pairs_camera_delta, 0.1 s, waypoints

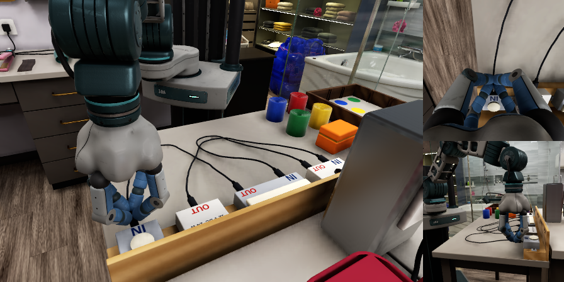R -124 103 395, -6 84 54, 95 21 -23, 5, tips 0 -10 154, 9 0 154, 0 14 156, -14 0 156. Base. Camera 360, 5 -85 -53

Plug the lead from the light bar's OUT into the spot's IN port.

position x=+1 y=-1 z=+0 rotation rx=-0.1 ry=+0.0 rz=-0.1 grip=-5 thumb thumb_x=+0 thumb_y=+8 thumb_z=-5 index index_x=-14 index_y=+0 index_z=-9 middle middle_x=+0 middle_y=-19 middle_z=-11 ring ring_x=+19 ring_y=+0 ring_z=-11 | base forward=+0 left=+0 turn_left=+0.0
